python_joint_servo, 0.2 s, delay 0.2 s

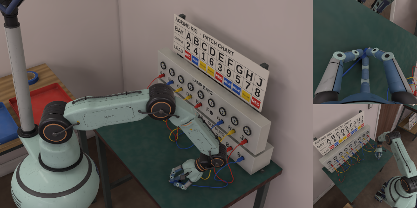R joints 32 68 74 12 73 -113, 377 -202 777, -43 47 -77, 38 87 32, 11, tips 0 -13 145, 11 5 146, -12 9 146. Torso joints 311. Base. Camera -317 -1074 2090, 44 64 -63, 82 -57 0
arm.servo_j([0.559, 1.191, 1.289, 0.216, 1.279, -1.976])
arm.gripper.move(0.011)
arm.move_thumb(0.000, -0.013, 0.145)
arm.move_index(0.011, 0.005, 0.146)
arm.move_middle(-0.012, 0.009, 0.146)
torso.move(0.311)
base.move(0.000, 0.000, 0.000)

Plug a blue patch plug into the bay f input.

arm.servo_j([0.560, 1.138, 1.334, 0.220, 1.286, -1.978])
arm.gripper.move(0.000)
arm.move_thumb(0.000, -0.008, 0.143)
arm.move_index(0.006, 0.003, 0.144)
arm.move_middle(-0.004, 0.003, 0.142)
